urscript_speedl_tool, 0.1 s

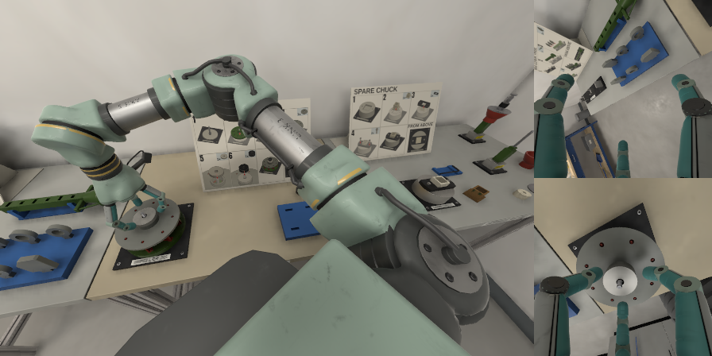R -326 401 266, -1 100 1, 70 1 -72, 65, tips 0 -41 146, 35 19 146, -35 20 146. L -539 249 50, -53 76 38, 85 51 15, 142, tips 0 82 147, 71 -41 147, -71 -41 147. Base. Head -40 46. Camera 518, 0 72 70, 100 0 0

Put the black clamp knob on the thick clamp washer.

speedl(in_tool([0.216, 0.125, 0.012, 0.40, 0.09, -0.72]), a=5) # right
rq_move(135) # right
set_thumb([0.000, 0.000, 0.000]) # right
set_index([0.000, 0.000, 0.000]) # right
set_middle([0.000, 0.000, 0.000]) # right
speedl(in_tool([0.000, 0.000, 0.000, 0.00, 0.00, 0.00]), a=5) # left
rq_move(0) # left
set_thumb([0.000, 0.000, 0.000]) # left
set_index([0.000, 0.000, 0.000]) # left
set_middle([0.000, 0.000, 0.000]) # left
set_base([0.000, 0.000, 0.00])
set_head([0.00, 0.00])
